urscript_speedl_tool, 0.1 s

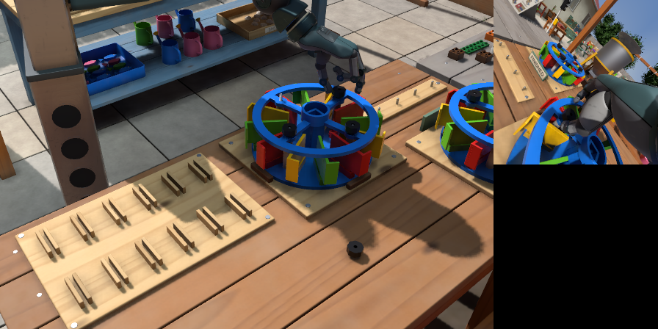R 199 563 930, 22 97 -11, 87 -25 -42, 30, tips 15 16 124, 15 77 125, 6 44 74. Base. Camera 680, 0 64 77, 100 0 0

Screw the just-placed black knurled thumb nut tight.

speedl(in_tool([0.000, 0.000, 0.000, 0.00, 0.00, 0.00]), a=5)
rq_move(178)
set_thumb([0.000, 0.000, 0.000])
set_index([0.000, 0.000, 0.000])
set_middle([0.000, 0.000, 0.000])
set_base([0.000, 0.000, 0.00])
